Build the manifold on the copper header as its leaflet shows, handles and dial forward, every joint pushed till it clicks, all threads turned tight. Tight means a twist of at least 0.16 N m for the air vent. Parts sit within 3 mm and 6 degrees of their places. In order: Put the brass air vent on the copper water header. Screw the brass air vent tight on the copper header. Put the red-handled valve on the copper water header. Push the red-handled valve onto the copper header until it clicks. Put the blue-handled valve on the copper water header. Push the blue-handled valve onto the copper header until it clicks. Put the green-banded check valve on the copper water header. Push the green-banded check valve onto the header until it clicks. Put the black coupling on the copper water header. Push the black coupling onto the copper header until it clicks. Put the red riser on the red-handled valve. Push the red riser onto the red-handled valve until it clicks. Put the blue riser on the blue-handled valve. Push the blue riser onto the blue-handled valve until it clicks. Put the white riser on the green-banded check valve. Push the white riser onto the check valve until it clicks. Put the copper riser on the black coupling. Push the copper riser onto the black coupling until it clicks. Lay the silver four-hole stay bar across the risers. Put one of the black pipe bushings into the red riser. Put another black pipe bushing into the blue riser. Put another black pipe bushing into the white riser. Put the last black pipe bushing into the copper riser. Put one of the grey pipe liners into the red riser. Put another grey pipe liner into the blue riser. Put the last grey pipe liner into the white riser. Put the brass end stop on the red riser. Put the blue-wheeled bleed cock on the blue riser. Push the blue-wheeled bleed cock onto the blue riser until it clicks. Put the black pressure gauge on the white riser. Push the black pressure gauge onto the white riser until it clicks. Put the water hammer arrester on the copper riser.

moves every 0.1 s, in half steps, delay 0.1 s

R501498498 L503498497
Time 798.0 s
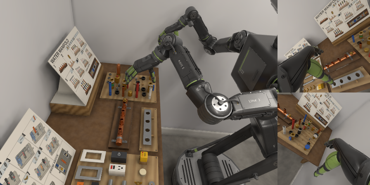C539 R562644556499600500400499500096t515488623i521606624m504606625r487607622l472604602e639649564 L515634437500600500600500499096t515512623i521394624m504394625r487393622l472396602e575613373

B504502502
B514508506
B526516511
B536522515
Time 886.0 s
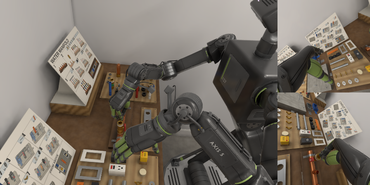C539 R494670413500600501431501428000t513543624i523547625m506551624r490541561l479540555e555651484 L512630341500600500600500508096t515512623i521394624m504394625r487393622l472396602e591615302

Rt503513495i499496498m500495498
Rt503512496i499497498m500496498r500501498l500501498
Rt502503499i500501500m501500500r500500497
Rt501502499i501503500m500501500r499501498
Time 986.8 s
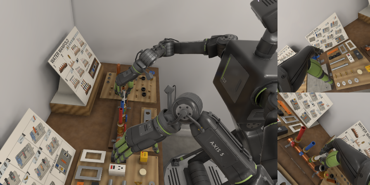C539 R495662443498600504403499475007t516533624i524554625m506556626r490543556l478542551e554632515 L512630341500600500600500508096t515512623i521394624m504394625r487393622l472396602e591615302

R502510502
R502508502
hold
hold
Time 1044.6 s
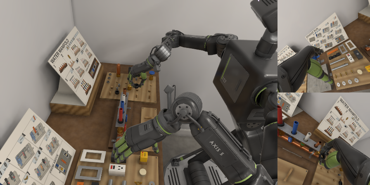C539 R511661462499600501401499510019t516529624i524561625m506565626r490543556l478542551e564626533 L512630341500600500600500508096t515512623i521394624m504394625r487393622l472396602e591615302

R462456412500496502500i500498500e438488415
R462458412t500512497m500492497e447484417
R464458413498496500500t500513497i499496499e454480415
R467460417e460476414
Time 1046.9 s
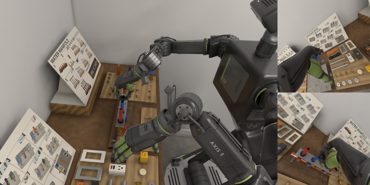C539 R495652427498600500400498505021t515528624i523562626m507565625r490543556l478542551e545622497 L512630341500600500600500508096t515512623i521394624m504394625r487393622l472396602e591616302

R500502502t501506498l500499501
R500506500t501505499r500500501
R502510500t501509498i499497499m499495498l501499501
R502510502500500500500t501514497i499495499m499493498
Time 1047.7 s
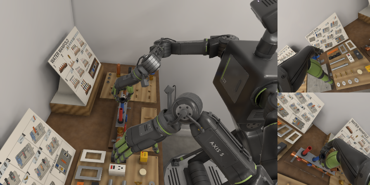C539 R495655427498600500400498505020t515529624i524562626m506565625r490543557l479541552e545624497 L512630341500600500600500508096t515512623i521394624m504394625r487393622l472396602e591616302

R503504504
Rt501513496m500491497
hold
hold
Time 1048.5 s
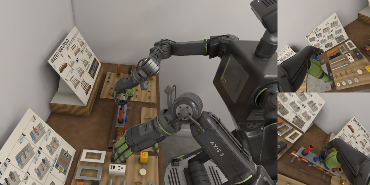C539 R495660427498600501400498505020t515528624i524561625m507564625r490543556l478542551e546626497 L512630341500600500600500508096t515512623i521394624m504394625r487393622l472396602e591616302

R503548504e506518501
R502538502
R502526502
R502520502
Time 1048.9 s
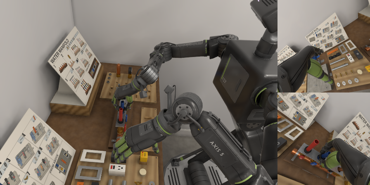C539 R495669427498600501400498505020t515528624i524561625m507564625r490543556l478542551e547630498 L512630341500600500600500508096t515512623i521394624m504394625r487393622l472396602e591615302

hold
R502500502
hold
hold
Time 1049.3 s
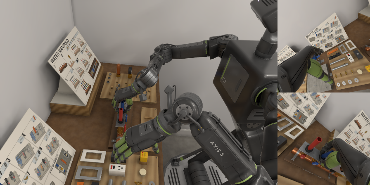C539 R495673427498600501400498505020t515528624i524561625m507564625r490543556l478542551e548632498 L512630341500600500600500508096t515512623i521394624m504394625r487393622l472396602e591615302

hold
Rt501507499i500497500m500496499
Rt500499500i500499500m500499500
Rt500498500i500502500m500502500
Rt500496500i500504500m500504500
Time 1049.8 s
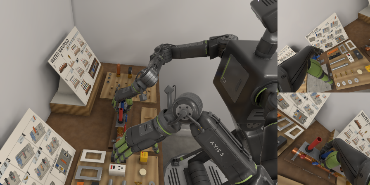C539 R495673427498600501400498505021t515527624i524562626m507565626r490543556l478542551e548632498 L512630341500600500600500508096t515512623i521394624m504394625r487393622l472396602e591615302

Rt500494500i500510500m500507500r500499502l500499501
Rt500495500r500498504l501498505
Rt500498500r500499503l500499503
Rr500499506l501498503
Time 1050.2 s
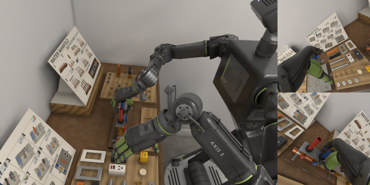C539 R495673427498600501400498505035t515522624i524571625m507572626r490542558l478541553e548632498 L512630341500600500600500508096t515512623i521394624m504394625r487393622l472396602e591615302

R501490504r500499505l501498503
R501478504r500499504
R502456502r500500502l500500502
R502436502r500500502
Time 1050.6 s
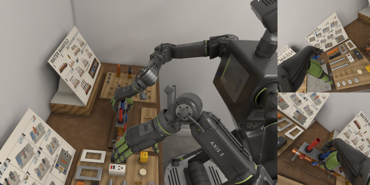C539 R495672427498600501400498505036t515521624i524572625m507573626r490540564l479539557e547631498 L512630341500600500600500508096t515512623i521394624m504394625r487393622l472396602e591615302

R503416505l500500501
R505402513502498500500l500500501e489450504
R509416537502492500500t500499500i500501500m500501500l500500501e498454531
R520454571500484500500e519480576
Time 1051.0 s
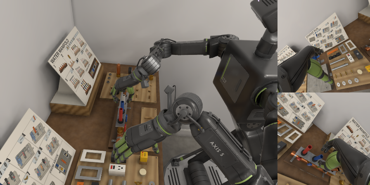C539 R495654428498600501400498505036t515521624i524572625m507573626r490540566l479539559e545623498 L512630341500600500600500508096t515512623i521394624m504394625r487393622l472396602e591615302

R528494596500478498500e539504602
R529520604500476498500e555516611
R529530602500476500500e564514605
R531532602500476500500e573508600
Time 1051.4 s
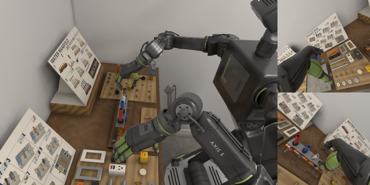C539 R500650446498600501401498490038t515521624i524573625m507573626r490540566l479539559e553622518 L512630341500600500600500508096t515512623i521394624m504394625r487393622l472396602e591615302

R530532598500476498500e580502592
R528532600500476498500e587494587
R528532600500476500500
R531534602500476500500
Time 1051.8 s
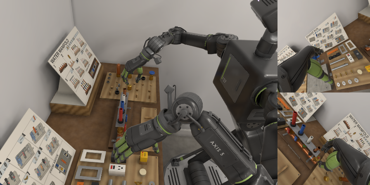C539 R506658468498600501404498472038t515521624i524573625m507573626r490540566l479539559e570622539 L512630341500600500600500508096t515512623i521394624m504394625r487393622l472396602e591615302

R530534600500476498500
R528532600502476498500
R528532598500476500500
R528532598500476500500
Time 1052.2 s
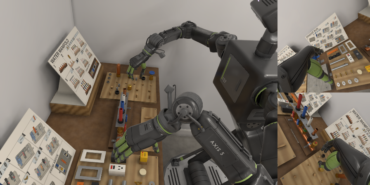C539 R512665491498600501411499455038t515521624i524573625m507573626r490540566l479539559e591617553 L512630341500600500600500508096t515512623i521394624m504394625r487393622l472396602e591615302

R528532600500476498500
R530532596500476498500
R530534598500476500500
R530534600500474500500
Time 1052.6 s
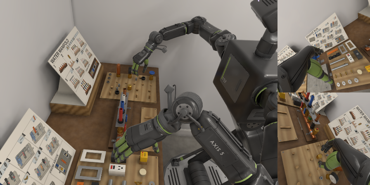C539 R518672513498600501420499440038t515521624i524573625m507574626r490540566l479539559e605611558 L512630341500600500600500508096t515512623i521394624m504394625r487393622l472396602e591615302

R528536596500474500500
R526540591500476500500
R523550575500480500500
R516562550500486500500
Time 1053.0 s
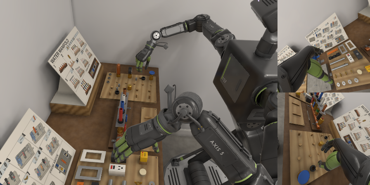C539 R524681535498600501432499427038t515521624i524573625m507574626r490540566l479539559e609608559 L512630342500600500600500508096t515512623i521394624m504394625r487393622l472396602e591616302

R509560525500492500500
R506546509
R502526502
R502508498502500502500
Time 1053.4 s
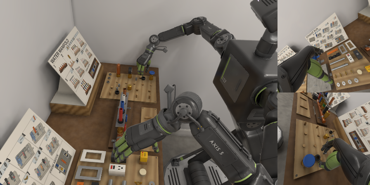C539 R526693542498600500437499423038t515521624i524573625m507574626r490540566l479539559e606613558 L512630342500600500600500508096t515512623i521394624m504394625r487393622l472396602e591616302

hold
hold
R502498500
hold
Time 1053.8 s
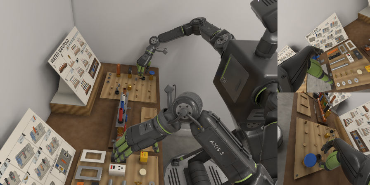C539 R526695542498600501437499422038t515521624i524573625m507574626r490540566l479539559e606613558 L512630342500600500600500508096t515512623i521394624m504394625r487393622l472396602e591615302

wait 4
R501496496
hold
R501496496
hold
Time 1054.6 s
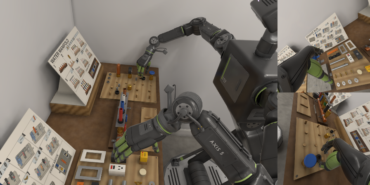C539 R526695542498600501437499422038t515521624i524573625m507574626r490540566l479539559e606613558 L512630342500600500600500508096t515512623i521394624m504394625r487393622l472396602e591615302

hold
R504512499
R504526501
R504532499
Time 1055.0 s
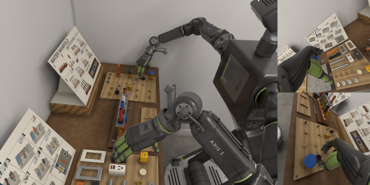C539 R526695542497600501437499423038t515521624i524573625m507574626r490540566l479539559e606613558 L512630342500600500600500508096t515512623i521394624m504394625r487393622l472396602e591615302

R502528498
R502516498
R502504500502500500500
hold
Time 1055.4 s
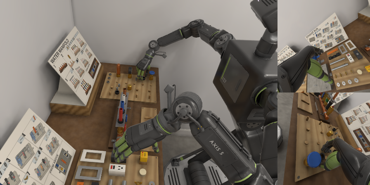C539 R526702542498600501437500423038t515521624i524573625m507574626r490540566l479539559e604616557 L512630342500600500600500508096t515512623i521394624m504394625r487393622l472396602e591616302

Rt500505500i500495500m500494499
hold
Ri500495500m500494500
Rt500504500i500495500m500495500
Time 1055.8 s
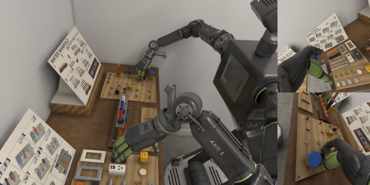C539 R526702542498600502437500422030t515524624i524569625m507569625r490540566l479539559e604616557 L512630342500600500600500508096t515512623i521394624m504394625r487393622l472396602e591615302

Ri500495500
Rt500504500
Rt500502499
Rt501508498i499497499m499496499r500500498l500501498
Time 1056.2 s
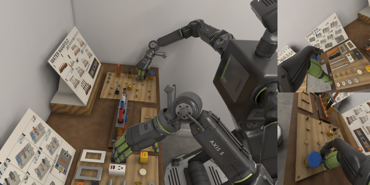C539 R526702542498600502437500422023t515527624i524564626m507565625r490540566l479539559e604616557 L512630342500600500600500508096t515512623i521394624m504394625r487393622l472396602e591615302

Rt501513496i499494498m499493497r500500497l501500497
Rl501501497
Rt501513497i499493498m500492497r500500497l501501498
Rm500493498r500500497l501501498
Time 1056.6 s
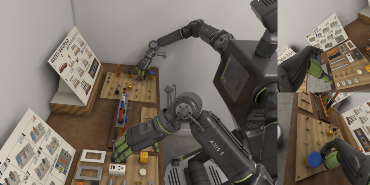C539 R526702542498600502437500422021t515528624i524564625m506564625r491540563l479539556e604616557 L512630342500600500600500508096t515512623i521394624m504394625r487393622l472396602e591615302

Rl500500498
Ri499494498r500500497l500500498
hold
R502496500r499500497l500501498
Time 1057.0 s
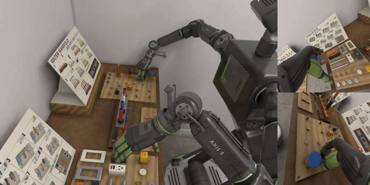C539 R526702542498600502437500422021t515528624i524563625m506564625r491540560l479540554e604616557 L512630342500600500600500508096t515512623i521394624m504394625r487393622l472396602e591615302

R502488500
R502476500
R502464498t500513496r500501499l500501499
R501454494
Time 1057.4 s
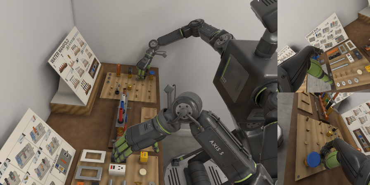C539 R526700542498600502437500422021t515528624i524563625m506564625r490540558l479541552e605615557 L512630342500600500600500508096t515512623i521394624m504394625r487393622l472396602e591615302

R496438480500504500500
R491426463500510498500t501513497r500502499
R483432436500516498500
R477444415500520500500
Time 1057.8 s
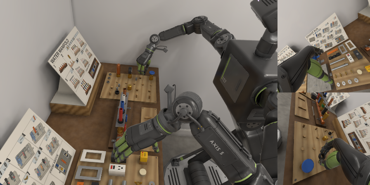C539 R525688538498600502434500425020t514528624i524563625m506564625r490541557l478542551e608610558 L512630342500600500600500508096t515512623i521394624m504394625r487393622l472396602e591615302

R472452404500524500500
R472456402500526500500
R472458402500526500500e464514493
R472458402500524502500
